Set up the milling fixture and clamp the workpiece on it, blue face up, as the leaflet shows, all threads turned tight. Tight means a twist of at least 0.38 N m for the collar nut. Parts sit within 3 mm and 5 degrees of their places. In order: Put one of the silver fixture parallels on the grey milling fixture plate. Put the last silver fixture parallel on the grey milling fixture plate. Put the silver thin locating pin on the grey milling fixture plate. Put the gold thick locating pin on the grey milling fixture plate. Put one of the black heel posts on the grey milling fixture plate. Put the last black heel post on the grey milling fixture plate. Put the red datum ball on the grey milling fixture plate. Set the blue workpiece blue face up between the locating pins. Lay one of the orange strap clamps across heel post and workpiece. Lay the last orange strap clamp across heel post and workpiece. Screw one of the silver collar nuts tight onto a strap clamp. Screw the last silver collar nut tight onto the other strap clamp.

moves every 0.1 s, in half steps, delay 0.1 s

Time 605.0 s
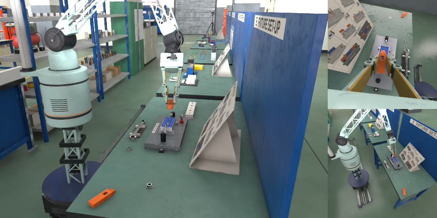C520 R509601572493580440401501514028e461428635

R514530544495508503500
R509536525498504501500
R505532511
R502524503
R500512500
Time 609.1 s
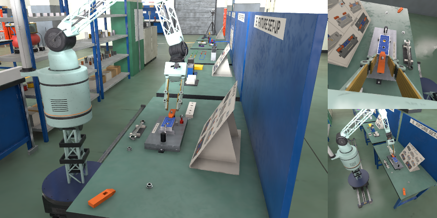C520 R511611581487577437402500520046e471438644

R470472427500508500500
R463490402500508500500
R459498398500510500500
R457498399500510500500
R460500400498508501500
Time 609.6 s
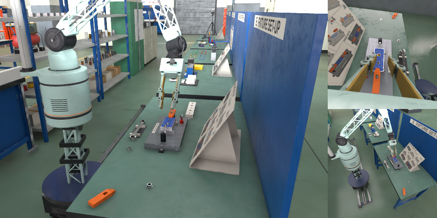C520 R502605559483578440404500527046e464435626

R460500400498508501500
R460500400497508499500
R460498400497508499500
R460498400497508499500
R460500400497508499500
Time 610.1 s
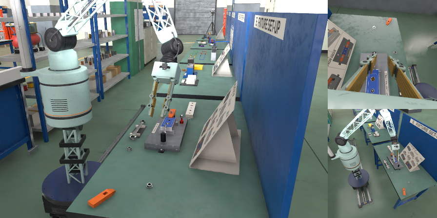C520 R490605531478578442406500535046e457437606

R460500400497508499500
R461500402497508499500
R460500400497508499500
R460500400497508499500
R460498400496508500500
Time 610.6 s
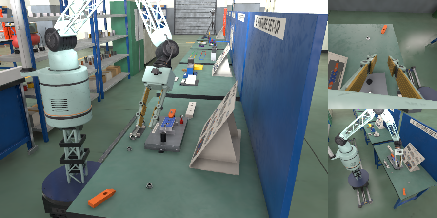C520 R479605503472578444410499544046e449441588

R461498399496508500500
R460500400497508499500
R460500400497508499500
R460500400497506499500
R460502400496506500500
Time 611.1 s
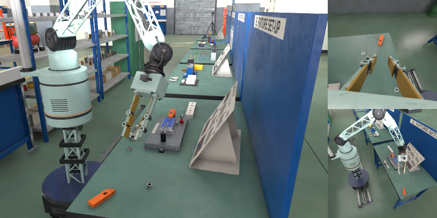C520 R469605478468578447414499551046e443447575

R460504400496508500500
R462510401497508499500
R462522403496506498500
R464534411494506499500
R470548427496506500500
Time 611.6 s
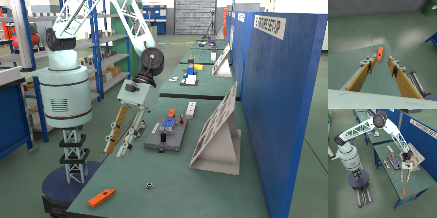C520 R457609449463579451419499559046e434462555

R478556447496504500500
R486556466
R494548483494500499500
R497538492
R499524498
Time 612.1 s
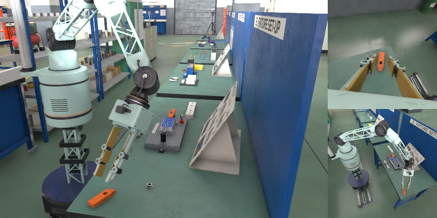C520 R452621438461578452422499562046e434475548

hold
R503502501
hold
hold
R498510497
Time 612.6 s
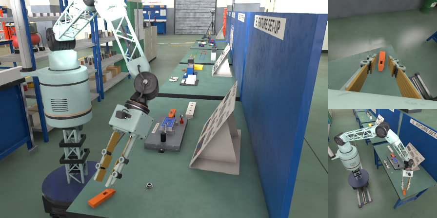C520 R452625438461578451421500562046e434477547

R496522493
R495530492
R494532490
R494530490
R495524492
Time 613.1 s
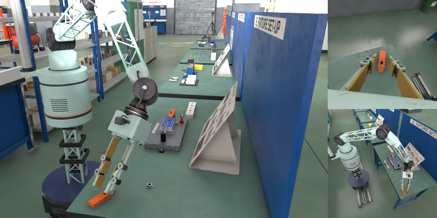C520 R450631436461578451422500562046e434483544

R496516493
R497512495
R497508499
hold
hold
